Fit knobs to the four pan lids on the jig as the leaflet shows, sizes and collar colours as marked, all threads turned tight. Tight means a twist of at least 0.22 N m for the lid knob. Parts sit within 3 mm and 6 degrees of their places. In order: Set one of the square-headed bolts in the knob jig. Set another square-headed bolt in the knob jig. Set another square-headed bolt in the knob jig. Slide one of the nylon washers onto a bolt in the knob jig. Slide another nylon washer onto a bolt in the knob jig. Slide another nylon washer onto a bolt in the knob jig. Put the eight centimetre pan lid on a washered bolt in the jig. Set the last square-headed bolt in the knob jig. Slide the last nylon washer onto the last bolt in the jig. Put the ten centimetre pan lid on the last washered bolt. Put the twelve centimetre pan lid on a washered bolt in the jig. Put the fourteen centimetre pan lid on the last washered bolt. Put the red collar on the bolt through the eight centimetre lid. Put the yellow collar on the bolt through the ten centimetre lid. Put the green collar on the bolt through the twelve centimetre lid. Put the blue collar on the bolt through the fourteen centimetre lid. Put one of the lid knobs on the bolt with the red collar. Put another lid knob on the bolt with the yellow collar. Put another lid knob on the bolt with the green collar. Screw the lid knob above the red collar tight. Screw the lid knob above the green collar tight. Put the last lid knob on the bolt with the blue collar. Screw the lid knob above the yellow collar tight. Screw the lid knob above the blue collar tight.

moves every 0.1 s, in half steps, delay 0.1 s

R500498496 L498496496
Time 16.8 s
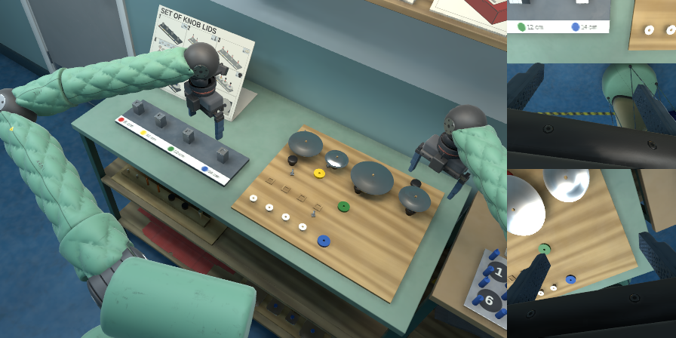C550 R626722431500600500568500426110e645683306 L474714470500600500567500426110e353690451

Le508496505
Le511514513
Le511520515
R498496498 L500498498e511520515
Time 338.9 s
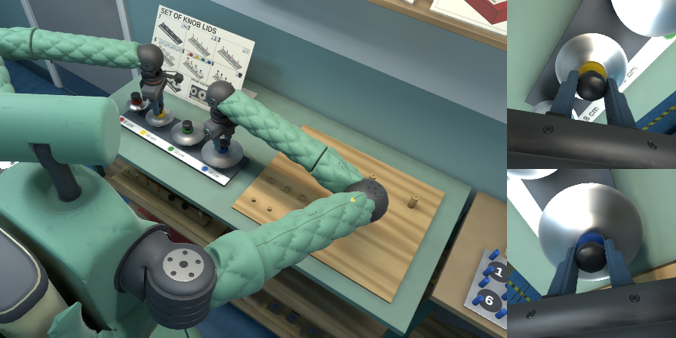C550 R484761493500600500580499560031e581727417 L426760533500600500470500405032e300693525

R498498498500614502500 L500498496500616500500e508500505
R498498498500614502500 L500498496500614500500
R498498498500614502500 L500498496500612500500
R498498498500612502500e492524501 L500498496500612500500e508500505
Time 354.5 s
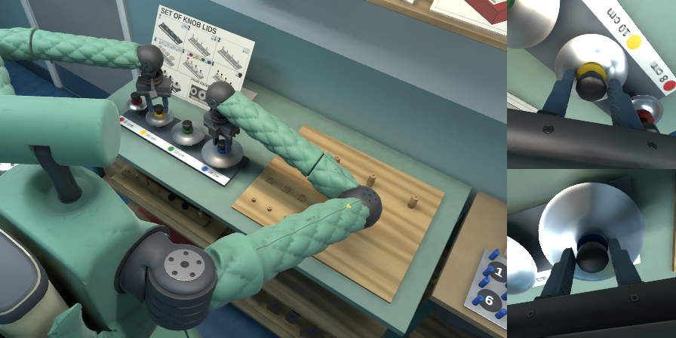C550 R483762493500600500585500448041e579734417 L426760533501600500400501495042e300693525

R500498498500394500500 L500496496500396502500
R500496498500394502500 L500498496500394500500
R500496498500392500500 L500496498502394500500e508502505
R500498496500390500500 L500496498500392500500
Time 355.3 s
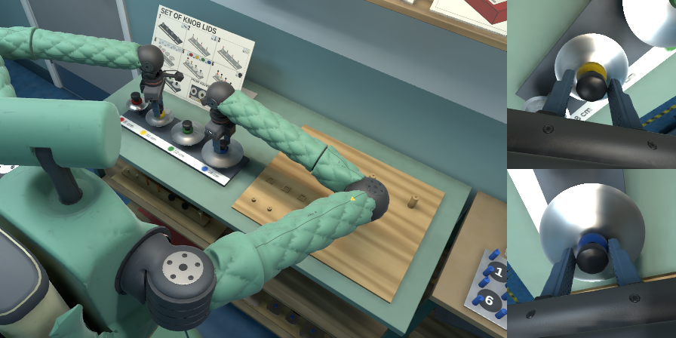C550 R483761493500600500551500586041e582725417 L426760533500600500504500400042e300692525

R500500496500392500500 L500498496500394500500
R500496498500392500500e502482504 L500496498500394500500
R500496498500394500500 L500498498500396500500
R500498498500394500500 L500496496500396500500
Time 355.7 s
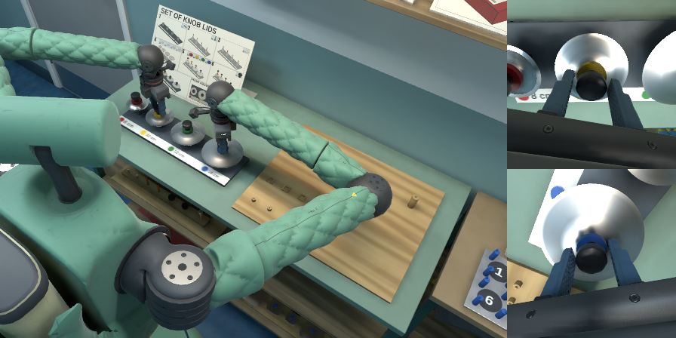C550 R483762493500600499474501597041e582721417 L426760533500600500573500432042e300693525

R500496498500392502500 L500496496500394500500e508500505
R500496496500394502500 L500496498500394500500
R500496496502392500500 L502496498500394500500
R500500496502394500500 L500498496500396500500e510504505
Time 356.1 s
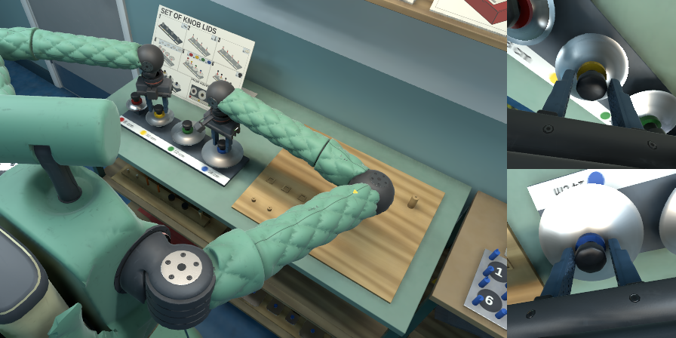C550 R483761493500600499413500550041e583718417 L426760533500600500600500503042e300693525

R500498498500390500500 L500498496500394500500
R500496498500392500500 L500496498500394500500e510500505
R500496498500394500500 L500496498500394500500
R500498498500402500500 L500496496500402500500
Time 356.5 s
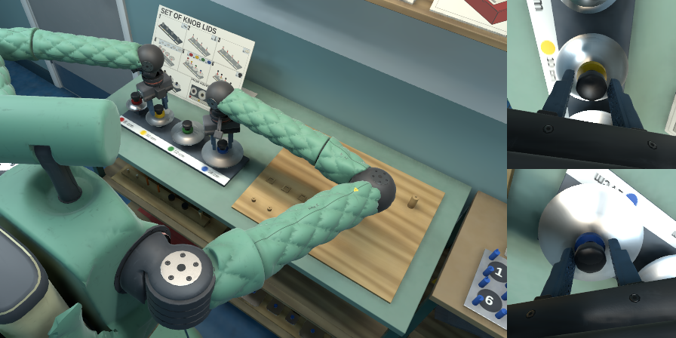C550 R483761493500600500404500473041e583715417 L426760533500600500569500572042e300693525

R500498498500434500500 L500498496500436500500
hold
hold
R500498496500500500460 L500496498502500500460
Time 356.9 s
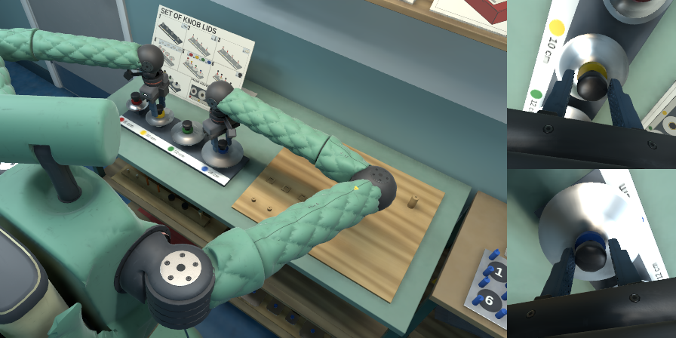C550 R483762494500600500421500438041e583714418 L426760533500600499537501593042e300694525

R500498496500500500460 L500496498502500500460
R500498496500500500460 L500496498500500500460
R500498498500500500490 L500496498500500500462e512494505
R500498498500500500490e500500502
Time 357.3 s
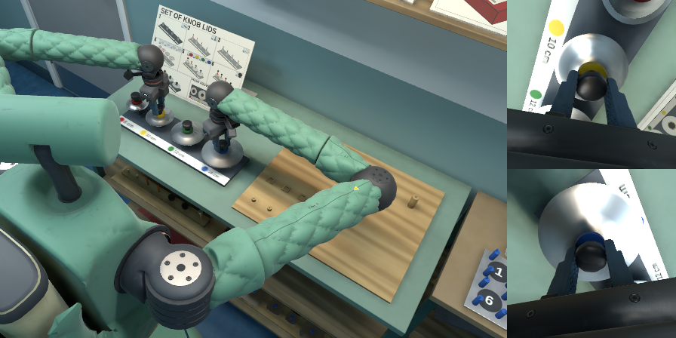C550 R483762493501600500421500438032e583714418 L426760533500600500537500593032e300694525

R500498496500502500490e500498502
hold
hold
hold
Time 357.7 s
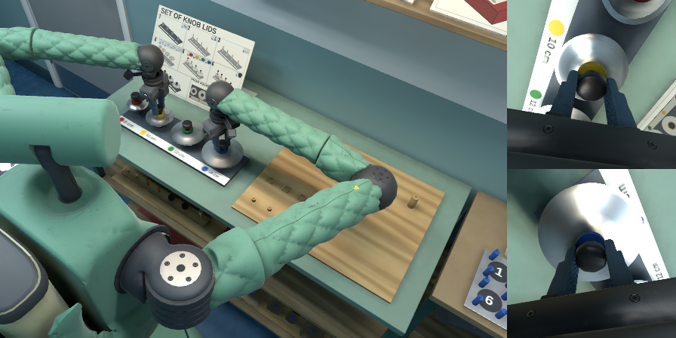C550 R483762493501600500421500439032e583713418 L426760533500600500537500593032e300693525

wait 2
R500498498500544500500 L500496496500546500500
R500498498500588500500 L500496496500590500500
R500498496500606500500 L500496496500606500500e508502505
R500498496502608500500 L500496496500608500500
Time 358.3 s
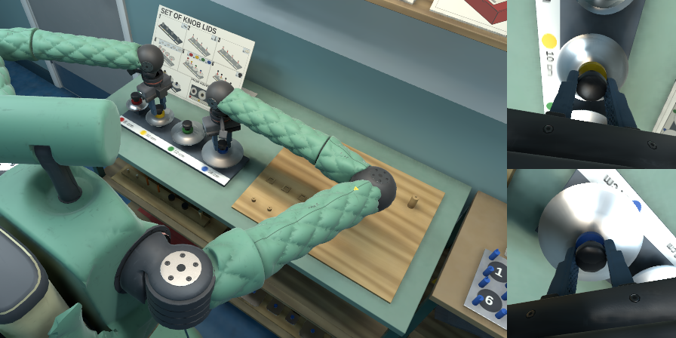C550 R483762494500600499403500475032e583714418 L426760533500600500571500570032e300693525

R500498496500610500500 L500496496500610500500
R500498496500608500500e496514504 L500496496500608500500e510500505
R498498496500608500500 L500496498500608500500
R498498496500606500500 L500496496500606500500
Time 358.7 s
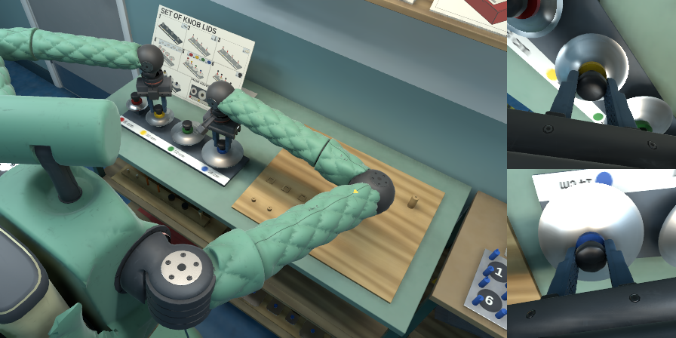C550 R484762494500600500415500553032e583717417 L426760533500600500600500497032e300693525

R498498496500610502500 L500496496500610500500e508500505
R498498496500610502500 L500496496500610500500
R498498496500606502500e494516504 L502496496500606500500
R498498496500608502500 L500496496500608500500
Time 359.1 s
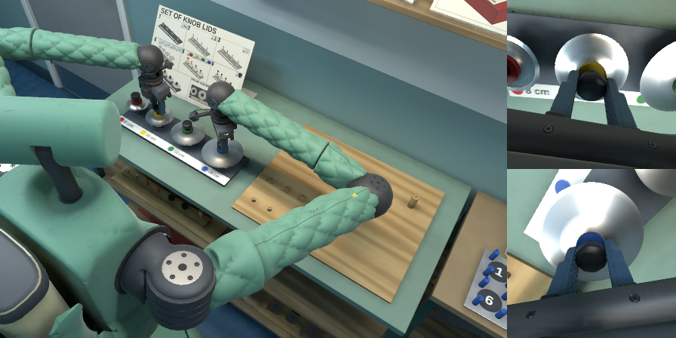C550 R484762493500600500479500598032e583721417 L426760533500600500568500426032e300693525

R498498496500610502500 L500496496500610500500e508498505
R498498498500606502500 L500496496500608500500
R498498498500608502500 L502496496500610500500
R496498498500610502500 L500496496500610500500e508502505
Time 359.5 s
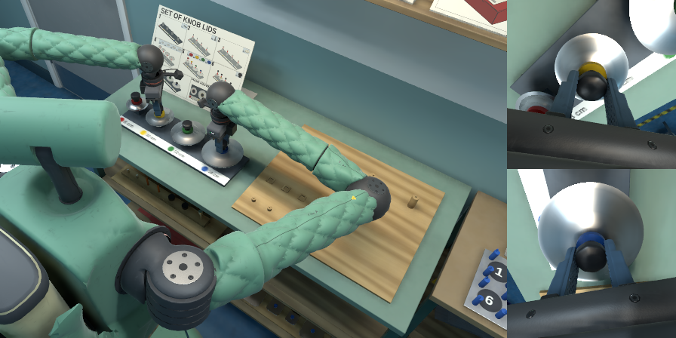C550 R484762493500600500555500584032e582724417 L426760533500600500494500400032e300693525

R496498498500610502500 L500496496500610500500
R498498498500610502500e492522501 L500496496500610500500
R498498498500608502500 L500498496500608500500
R498498498502610500500 L500498496500610500500
